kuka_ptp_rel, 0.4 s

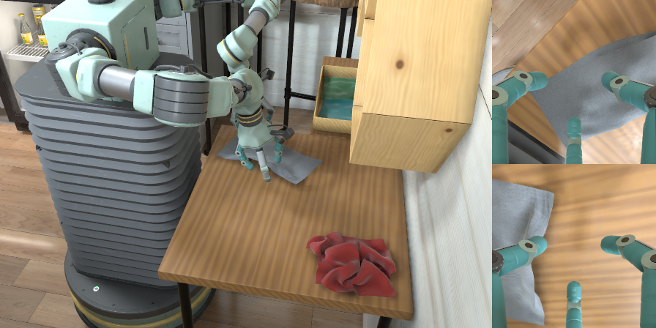R joints 105 33 -119 121 -124 72 23, 467 -128 71, 23 7 -97, -65 -73 -21, 66, tips 0 -41 147, 36 20 146, -36 21 147. L joints 97 21 -108 127 -135 98 67, 402 71 71, 22 7 -97, 95 -22 20, 66, tips 0 42 147, 35 -20 147, -36 -20 147. Torso joints 262. Base. Camera 621 -1096 846, -16 77 -62, 98 21 0

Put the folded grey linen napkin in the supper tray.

R: PTP_REL {A1 -0.95, A2 -2.51, A3 1.40, A4 -0.27, A5 0.96, A6 3.46, A7 6.76}
R: GRIP(69.1)
R: SET_index({index_x 0.9, index_y 0.5, index_z 0.0})
R: SET_middle({middle_x -1.2, middle_y 0.7, middle_z 0.0})
L: PTP_REL {A1 0.02, A2 2.28, A3 -0.19, A4 -3.53, A5 4.00, A6 -4.36, A7 -10.81}
L: GRIP(68.6)
L: SET_thumb({thumb_x 0.0, thumb_y 1.2, thumb_z -0.1})
L: SET_index({index_x 1.2, index_y -0.7, index_z 0.0})
